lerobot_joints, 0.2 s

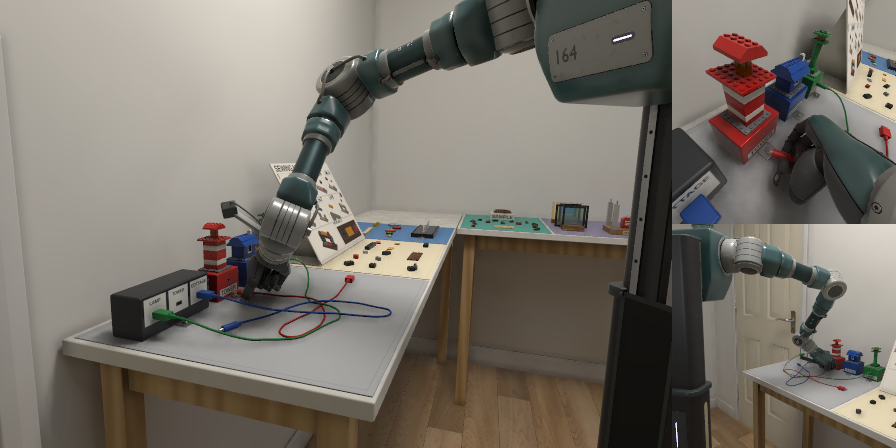R joints 70 53 -125 90 -143 74 6, 471 -416 3, 40 -13 -91, -31 -95 0, 0, tips 18 35 106, 19 56 108, 6 44 64, -9 41 57, -21 40 52. Torso joints 828. Base. Camera 524 429 281, -27 -95 -15, -96 27 1
{"j1.pos": 70.3, "j2.pos": 52.5, "j3.pos": -124.9, "j4.pos": 89.5, "j5.pos": -142.6, "j6.pos": 74.4, "j7.pos": 5.8, "grip.pos": 0, "thumb_x.pos": 18.0, "thumb_y.pos": 34.7, "thumb_z.pos": 105.5, "index_x.pos": 18.9, "index_y.pos": 56.4, "index_z.pos": 107.6, "middle_x.pos": 6.4, "middle_y.pos": 43.8, "middle_z.pos": 64.4, "ring_x.pos": -9.5, "ring_y.pos": 40.8, "ring_z.pos": 57.3, "little_x.pos": -21.3, "little_y.pos": 40.4, "little_z.pos": 52.0, "t1.pos": 828.2, "forward.pos": 0.0, "left.pos": 0.0, "turn_left.pos": 0.0}

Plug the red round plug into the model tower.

{"j1.pos": 70.8, "j2.pos": 51.5, "j3.pos": -122.2, "j4.pos": 88.1, "j5.pos": -135.4, "j6.pos": 78.5, "j7.pos": 6.3, "grip.pos": 0, "thumb_x.pos": 17.7, "thumb_y.pos": 37.6, "thumb_z.pos": 104.6, "index_x.pos": 19.0, "index_y.pos": 52.3, "index_z.pos": 105.6, "middle_x.pos": 6.4, "middle_y.pos": 44.3, "middle_z.pos": 63.2, "ring_x.pos": -10.5, "ring_y.pos": 42.2, "ring_z.pos": 56.3, "little_x.pos": -20.9, "little_y.pos": 40.4, "little_z.pos": 51.9, "t1.pos": 828.3, "forward.pos": -0.1, "left.pos": 0.0, "turn_left.pos": 0.0}
